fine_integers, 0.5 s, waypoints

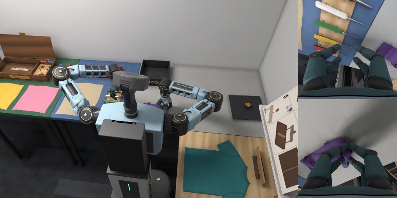R 385 -132 32, 0 0 -100, -58 -82 0, 0, tips 18 -6 132, 19 10 132, -19 5 129, -19 -13 129. L 386 175 111, 0 0 -100, 35 -94 0, 30, tips 19 23 131, 19 -23 131, -19 -23 131, -19 23 131. Base. Camera -669 -230 1279, 66 13 -74, 15 -99 -3
38454,-13240,3164,-29949,9472,-24,0,1821,-611,13182,1857,970,13203,-1857,542,12895,-1857,-1259,12900,38554,17542,11100,30872,5639,-40,3009,1865,2303,13087,1857,-2326,13078,-1857,-2343,13080,-1857,2301,13091,0,0,0

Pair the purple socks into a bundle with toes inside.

38269,-13432,2843,-29972,9485,-1,0,1821,-913,12881,1857,368,12603,-1857,642,12695,-1857,-860,12699,38564,17551,11093,30874,5638,-37,2995,1865,2299,13091,1857,-2337,13055,-1857,-2321,13079,-1857,2372,13071,14,0,1
